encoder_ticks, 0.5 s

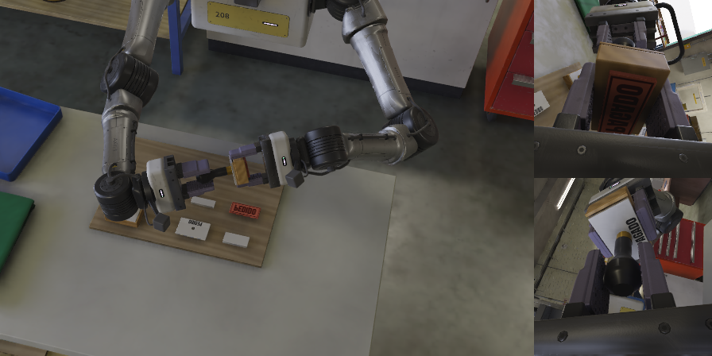R joints 79 -3 -41 24 -40 95 166, 654 48 276, -41 90 15, 29 28 -91, 29. L joints 62 36 -41 96 99 -45 -155, 627 108 286, 41 -90 -15, -52 -36 77, 45. Torso joints 282. Camera 1462 293 1372, -60 -9 -79, -22 97 5
2946,2012,1578,2323,1588,3124,3936,29,2755,2459,1577,3137,3176,1537,280,45,282

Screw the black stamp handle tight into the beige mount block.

2949,2010,1580,2317,1583,3128,3886,42,2759,2462,1571,3136,3182,1540,324,35,282
